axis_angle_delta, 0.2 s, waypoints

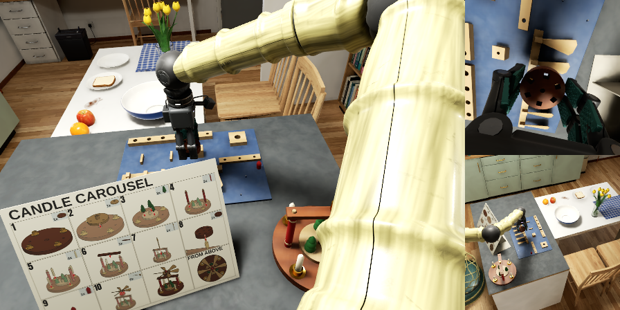R 787 -120 155, 1 0 -100, -100 4 -1, 64. Base. Camera 158 -214 698, 73 -3 -69, -8 -100 -4

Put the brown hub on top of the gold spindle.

position: -2.6 -4.5 1.8; rotation: -0.06 0.45 -0.89 1.1; gripper: 5.8
base: 0.0 0.0 0.0
